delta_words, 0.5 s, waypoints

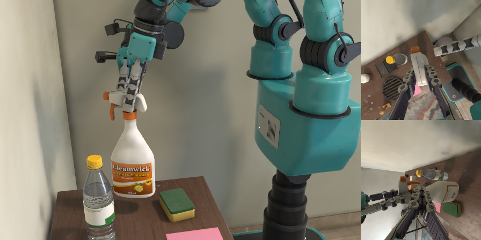R -151 338 912, -8 43 -90, 4 90 43, 0. L -114 314 843, -26 97 3, 10 0 99, 23. Camera 616, 0 39 92, 100 0 0

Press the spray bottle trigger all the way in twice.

R left 4 up 6 near 32 tipaway 0 L right 24 up 2 near 16 tipaway 0 close 23
